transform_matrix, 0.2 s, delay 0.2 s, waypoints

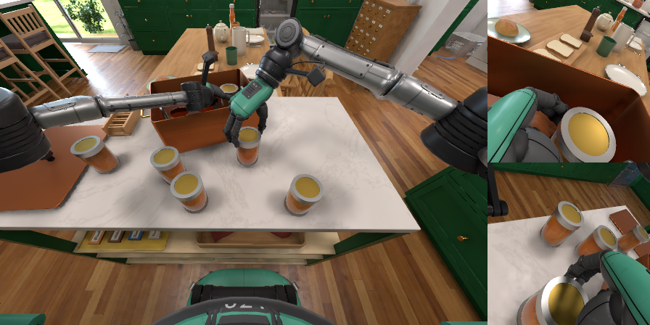R 475 -10 114, -1 0 -100, -51 86 0, 62, tips 15 8 124, 24 86 126, 6 85 126, -10 43 56, -22 42 51. L 736 67 78, 50 -67 -55, -76 -64 8, 55, tips 17 -11 125, 23 -81 126, 6 -81 125, -10 -43 56, -22 -42 51. Base. Head 0 43. Camera 151 1 416, 61 0 -79, 0 -100 0
right matrix: -0.863 -0.505 -0.008 0.475 -0.505 0.863 -0.001 -0.010 0.007 0.003 -1.000 0.114; gripper: 0.062; thumb: 0.015 0.008 0.124; index: 0.024 0.086 0.126; middle: 0.006 0.085 0.126; ring: -0.010 0.043 0.056; little: -0.022 0.042 0.051
left matrix: 0.408 -0.761 0.504 0.736 -0.376 -0.644 -0.667 0.067 0.832 0.083 -0.549 0.078; gripper: 0.055; thumb: 0.017 -0.011 0.125; index: 0.023 -0.081 0.126; middle: 0.006 -0.081 0.125; ring: -0.010 -0.043 0.056; little: -0.022 -0.042 0.051
base: 0.000 0.000 0.000
head: 0.002 0.752

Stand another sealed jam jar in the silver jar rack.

right matrix: -0.867 -0.498 -0.003 0.475 -0.498 0.867 0.001 -0.010 0.002 0.003 -1.000 0.115; gripper: 0.047; thumb: 0.016 0.040 0.119; index: 0.021 0.069 0.124; middle: 0.006 0.068 0.122; ring: -0.010 0.044 0.056
left matrix: 0.410 -0.761 0.502 0.736 -0.381 -0.643 -0.664 0.066 0.829 0.081 -0.554 0.079; gripper: 0.063; thumb: 0.017 -0.006 0.125; index: 0.023 -0.086 0.126; middle: 0.006 -0.086 0.125; ring: -0.010 -0.044 0.056; little: -0.021 -0.042 0.051
base: 0.000 0.000 -0.001
